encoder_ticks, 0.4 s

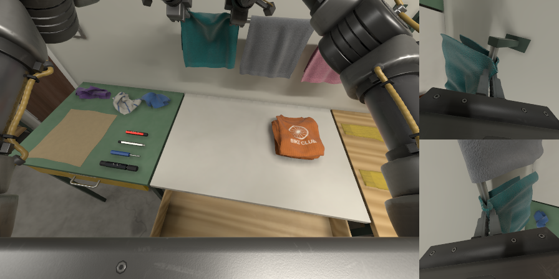R joints 98 6 -65 50 -64 -40 29, 822 -86 1339, 80 7 -59, -59 10 -80, 5. L joints 113 3 -117 45 -42 5 43, 851 84 1340, 78 -19 -60, 59 -10 80, 5. Torso joints 871. Base. Head 0 54. Camera 123 0 1557, 58 0 -81, 0 -100 0
3160,2121,1304,2622,1314,1593,2373,5,3337,2082,713,2565,1574,2101,2536,5,871,0,0,2048,2048,2667

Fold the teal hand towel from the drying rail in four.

3241,2136,1159,2675,1288,1702,2518,0,3373,2112,729,2636,1550,2081,2557,0,871,0,0,2048,2048,2667
